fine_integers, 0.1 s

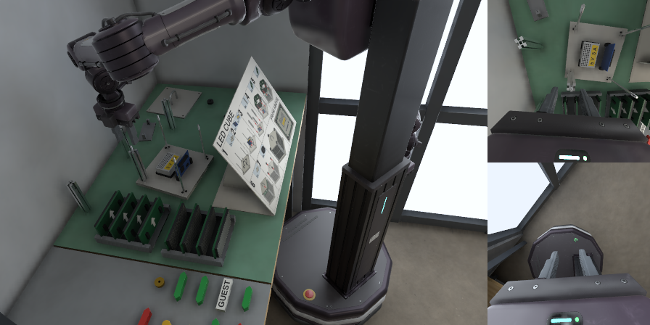R -41 -259 591, 0 0 -100, -100 0 0, 40. L 368 532 1011, 0 0 -100, -85 -52 0, 42. Base. Camera -521 695 1724, 59 -37 -72, -59 -80 -8
-4082,-25853,59149,22189,-22186,-8,4015,36785,53153,101097,-27396,15318,-42,4188,0,0,0

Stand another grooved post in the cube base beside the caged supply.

-4011,-25836,59162,22183,-22178,-1,4015,39947,52951,101243,-28166,13890,-31,4188,-6,-1,-1
